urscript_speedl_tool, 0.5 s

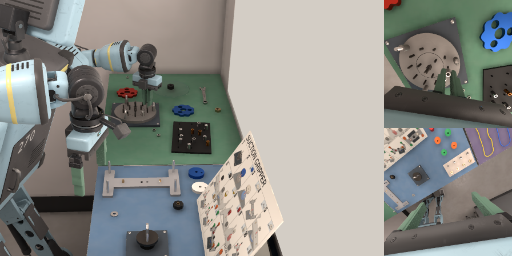R -192 657 930, 0 100 0, -23 0 -97, 110. L -142 976 1905, 0 100 1, 91 0 -41, 12. Base. Camera 1047, 2 50 87, 100 -4 0

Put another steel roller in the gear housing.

speedl(in_tool([0.000, 0.000, 0.000, 0.00, 0.00, 0.00]), a=5) # right
rq_move(0) # right
speedl(in_tool([-0.002, 0.000, 0.046, 0.00, 0.00, 0.00]), a=5) # left
rq_move(254) # left
set_base([0.000, 0.000, 0.000])
